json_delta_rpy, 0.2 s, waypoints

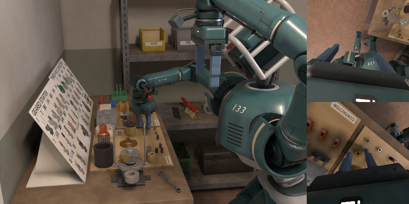R 347 -454 33, -12 -13 -98, -73 68 1, 38. L 263 187 417, 0 0 -100, 0 -100 0, 110. Base. Camera 502 987 625, -13 -94 -32, -99 14 -1

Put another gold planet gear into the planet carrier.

{"right": {"position": {"x": 0.0, "y": 0.0, "z": -10.0}, "rotation": {"roll": 0.0, "pitch": -0.1, "yaw": 0.0}}, "left": {"position": {"x": 0.3, "y": -0.2, "z": -0.1}}, "base": {"forward": -0.2, "left": -0.1, "turn_left": 0.0}}
